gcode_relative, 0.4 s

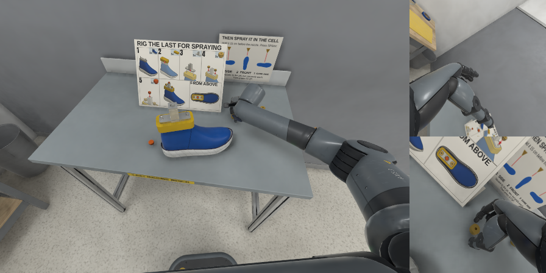R 710 -191 17, 0 0 -100, 100 0 0, 24, tips 17 19 124, 26 74 125, 6 44 75, -13 41 67. L 269 539 468, 86 -50 13, -52 -85 13, 96, tips 17 13 122, 29 -106 123, 6 -107 125, -18 -107 121. Base. Head -4 51. Camera 126 -5 593, 63 -4 -78, -7 -100 0

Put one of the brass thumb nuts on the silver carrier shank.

T1 G91 G1 X-2.4 Y-0.3 Z0.3 A0.0 B0.0 C0.0 S11.5
T1 M100 (thumb) 0.1 3.6 0.0
T1 M100 (index) -0.5 -7.0 0.0
